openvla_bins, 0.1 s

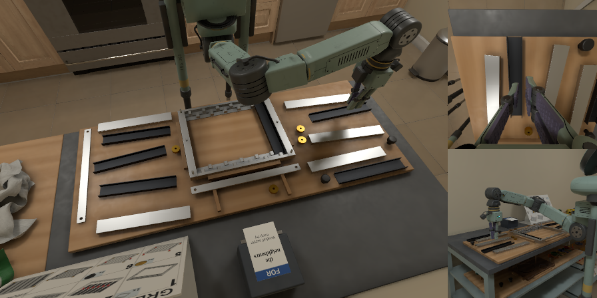R 412 -150 797, 1 55 84, 24 81 -53, 12. Base. Camera 1556, -1 -55 -84

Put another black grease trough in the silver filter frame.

128 132 135 128 128 128 25 128 128 128
